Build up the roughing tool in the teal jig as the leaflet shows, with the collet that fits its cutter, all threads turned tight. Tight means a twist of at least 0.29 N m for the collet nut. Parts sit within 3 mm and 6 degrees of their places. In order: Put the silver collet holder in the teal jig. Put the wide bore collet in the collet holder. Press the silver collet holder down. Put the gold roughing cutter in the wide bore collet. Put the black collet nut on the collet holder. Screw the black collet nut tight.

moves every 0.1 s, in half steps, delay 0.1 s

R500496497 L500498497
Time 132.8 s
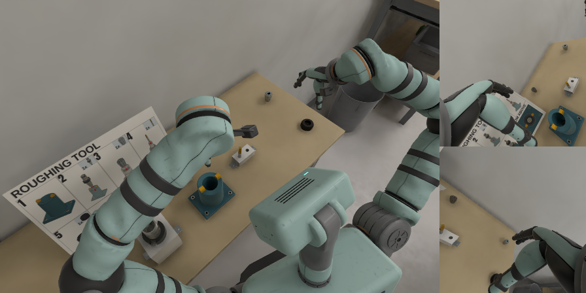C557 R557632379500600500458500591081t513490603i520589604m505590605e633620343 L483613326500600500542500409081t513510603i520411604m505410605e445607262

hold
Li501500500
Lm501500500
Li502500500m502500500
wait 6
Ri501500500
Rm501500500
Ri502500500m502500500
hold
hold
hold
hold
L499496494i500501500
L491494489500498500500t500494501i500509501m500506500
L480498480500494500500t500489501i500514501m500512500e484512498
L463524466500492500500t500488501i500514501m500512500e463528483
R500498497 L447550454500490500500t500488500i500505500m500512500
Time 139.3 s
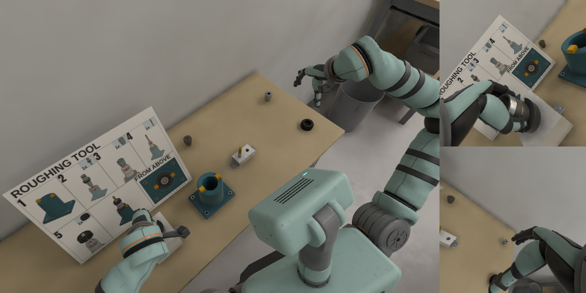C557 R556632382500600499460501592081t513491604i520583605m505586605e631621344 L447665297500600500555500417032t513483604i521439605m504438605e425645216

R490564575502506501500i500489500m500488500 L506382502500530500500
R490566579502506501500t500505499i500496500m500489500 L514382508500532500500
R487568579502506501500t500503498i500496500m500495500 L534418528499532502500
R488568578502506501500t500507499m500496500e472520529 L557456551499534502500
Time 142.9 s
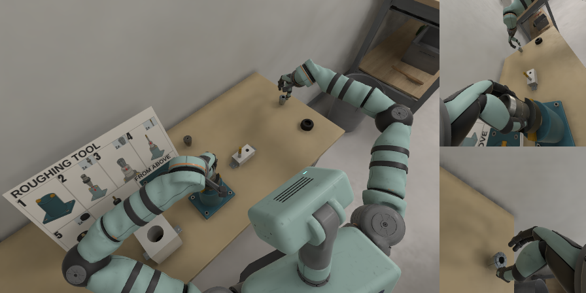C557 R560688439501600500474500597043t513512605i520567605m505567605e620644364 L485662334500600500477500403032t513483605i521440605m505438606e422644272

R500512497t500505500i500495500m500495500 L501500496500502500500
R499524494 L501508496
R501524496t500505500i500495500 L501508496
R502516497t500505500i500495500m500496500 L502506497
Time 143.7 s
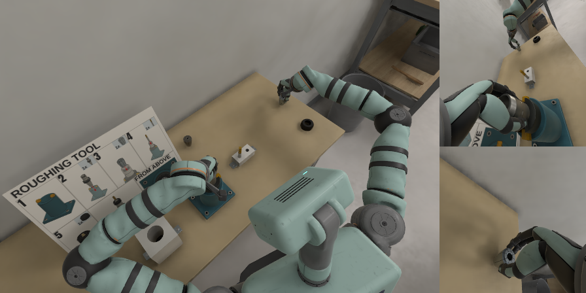C557 R559694439501600500475500597028t513518605i520559606m505559605e620646364 L485667333500600500476500403032t513483605i521440605m505438606e421647271

Rt500506498i500498499m500499499
Rt501514497i499496499m500498498
Rt501520495i499493498m500495497
Ri499491498
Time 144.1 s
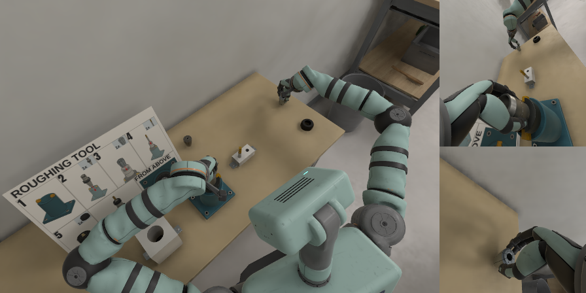C557 R559694439500600500474500597027t513519604i520558605m505558605e620646364 L485667333500600500476500403032t513483605i521440605m505438606e421647271

Rt502516496m500493498
Rt502510498i499493499m500495499
R500494497
Ri499493498
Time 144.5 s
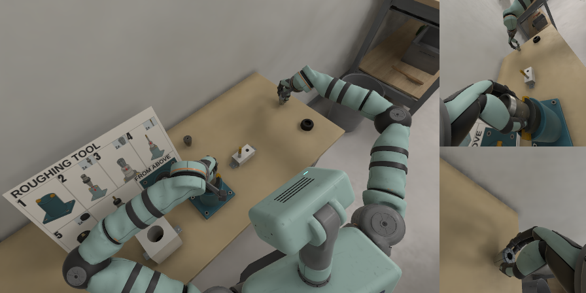C557 R559694439500600500474500597025t512520604i520558606m505558605e620646364 L485667333500600500476500403032t513483605i521440605m505438606e421647271

Rt501511498
hold
hold
Le498524516
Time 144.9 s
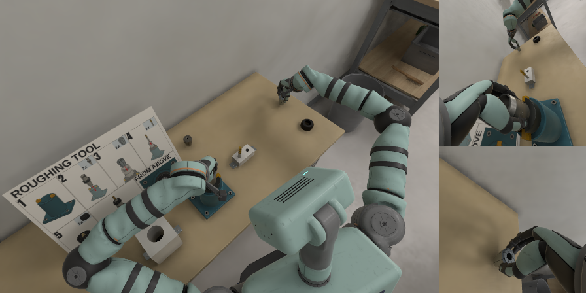C557 R559694439501600500474500597026t513520605i520558605m505558605e620646364 L485667333500600500476500403032t513483605i521440605m505439606e421647271

Le501544536
Lt504465486i496519494e504556545
Le507560547
L502494497e514562552
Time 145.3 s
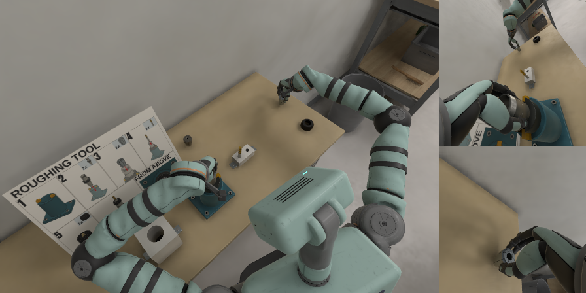C557 R559694439501600500474500597026t513520605i520558605m505558605e620646364 L485667333500600500476500403032t513484605i521440605m505439606e421654277

R499490494 L502498497t503476493i498513497m500513496e515552543
R494472488 Lt501494499i500503499m500503499e510530524
R484460474500496500500 Lt500501500i501499500m500499500
R470458453500490500500 Lt500501500i501499500m500498500
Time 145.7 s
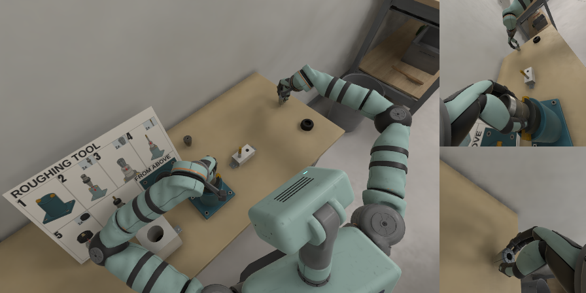C557 R559691438500600500474500597026t513520605i520558605m505558605e620645364 L485667333500600500476500403033t513485605i519439605m505439606e424664284

R457460434500486500500t501513497m500495498 L500496497t500501500i500498500m500498500
R449460424500486500500t501515496i499492498 Lt500502500i500498500m500498500
R444458420499486502500t501517495m500494497 Lt500507499i500493500m501494500
R444458417499486502500 Lt500509499i500490500m501491499
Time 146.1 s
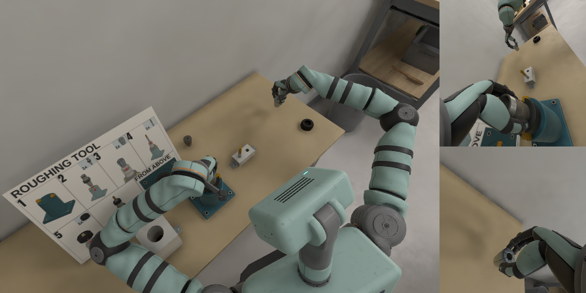C557 R550683425501600501466500594025t513520605i520558605m505558605e621641362 L485667333500600500476500403038t513487605i520437605m505436606e424664285

R444458417500486500500i499491498 L501490498t500506500i500493500m501494500
R444458417498486499500t502516496 L502472497t500502500i500497500
R442458416497486500500e469468495 L501452496t500499500
R442458416499484502500e469470495 L500438497m500501500
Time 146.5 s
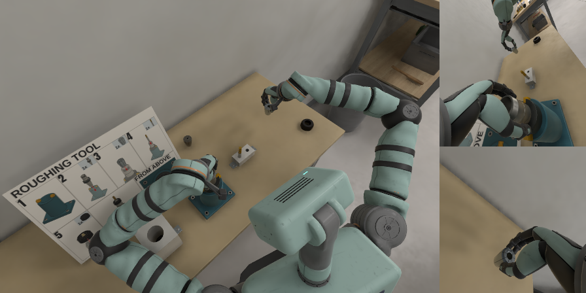C557 R538675408501600500456500590025t513521604i521558605m506558605e618635361 L485664333500600500476500403053t513494604i520428605m506428606e424661285

R445458416500486500500 L496432492500496500500
R446458418500486500500 L484434474500490500500
R444458417499486502500 L467444454502486501500e489460455
R442458416499486502500 L451460432502484501500
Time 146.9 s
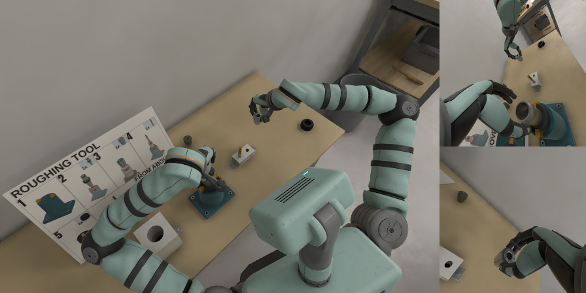C557 R525667390500600501447500585025t513521604i521558605m506558604e612628359 L484651331500600499479499402052t513493604i520429605m506429606e425650282

R444460417500486500500 L440474419500484500500
R444460417500486500500 L436482414500484500500
R446460418498486499500 L438484415500486500500e481502387
R447458420499486502500 L437482417498486499500e492504385
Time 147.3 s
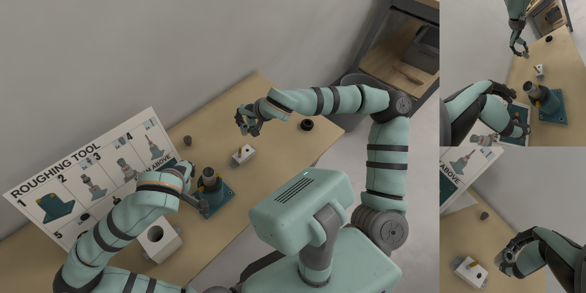C557 R512659372500600501438500579025t513521604i521558605m506558604e602622357 L471645315500600501491501400052t513493604i520429605m506429606e419645260

R453464429499486502500 L444484424497486500500e501502390
R469474450 L465488450499490502500e506500428
R487484473500496500500 L483492473499494502500e505502466
R493490485499496502500 L490496483e505502476
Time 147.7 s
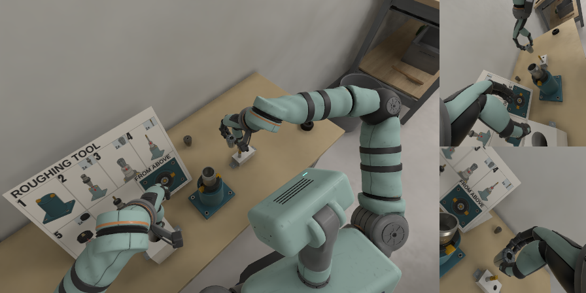C557 R502652357500600500432500573025t513521604i521558605m506558604e592617353 L459642300501600501500501400052t513493604i520429605m506429606e418646238

R492490487499496502500 L490496483497496500500e506500472
R490488483 L489494482
R493488480500498500500 L488494479500498500500
R493488480500496500500 L488494479502496501500e504506481
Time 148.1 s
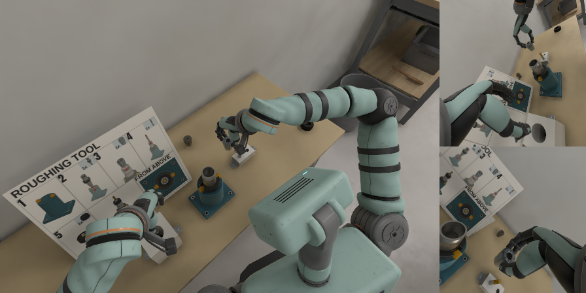C557 R499650354500600500430500571025t513521604i521558605m506558604e589616352 L456641297501600500503500400052t513493604i520429605m506429606e420645231

R492490484 L489496482e506504478
R492490484500498500500 L490496480499496502500e509502474
R491488481500496500500 L491494481e509498474
R489486477 L491492479499498502500e508500479
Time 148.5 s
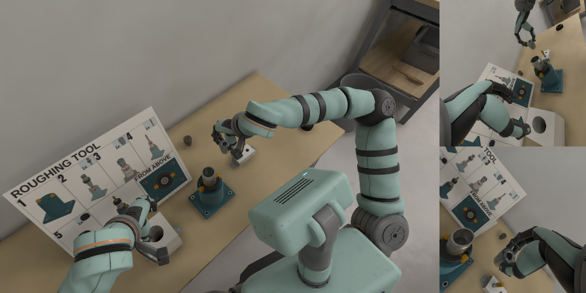C557 R497649350501600500428501570025t513521604i521558605m506558604e586615350 L453641292500600500506500400052t513493604i520429605m506429606e421647226

R488484476500496503500 L489492477500496500500e505504479
R486486475500496503500 L486494478500494500500e504506481
R486484475500496500500 L486492478e506502478
R486488475500496500500 L489494477499496502500e506502478
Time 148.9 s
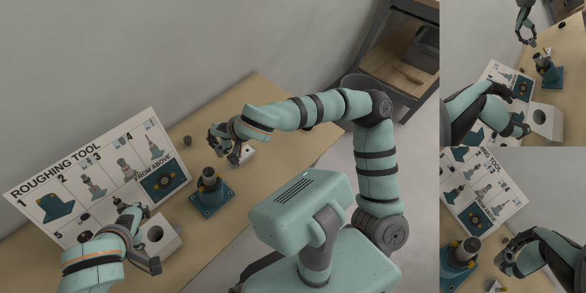C557 R493646345500600500426500567025t513521604i521558605m506558604e583614348 L450640288500600501509501400052t513493604i520429605m506429606e422648221

R488486476500496500500 L488494479499496502500e508500476
R482484467500494500500 L488500479500496500500e507504473
R471484452500490500500 L488510479
R471498454500492503500t503516496i498490497 L493512482
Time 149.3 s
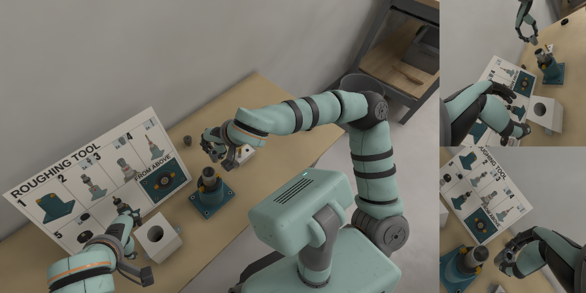C557 R489644340501600500424500565025t513521604i521558605m506558604e578612346 L447640284500600500511500401052t513493604i520429605m506429606e424648216

R484520474500496503500
R497522490
hold
hold
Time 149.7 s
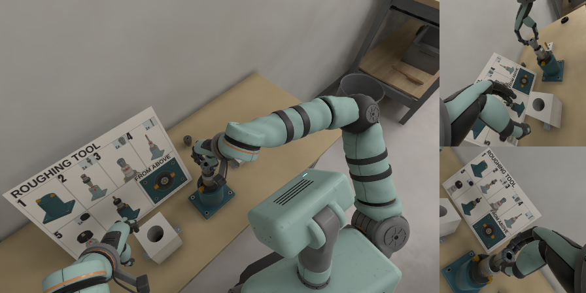C557 R484647333500600500421500561025t514520604i520558605m506558604e574612344 L445642282500600500512500401052t513493604i520429605m506429606e424650213

L502496497
hold
hold
R504498501
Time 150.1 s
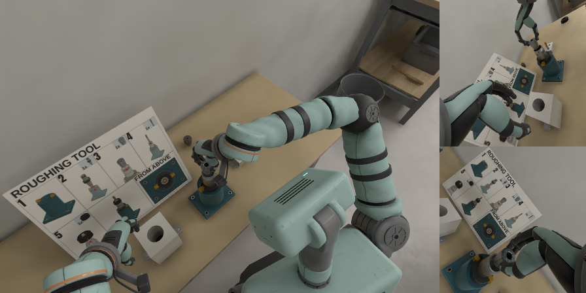C557 R485647333500600500421500562025t514520605i520558605m506558604e573612344 L445642282500600500512500401052t513493604i520429605m506429606e424650213

R506498502
hold
Rt500516496
hold
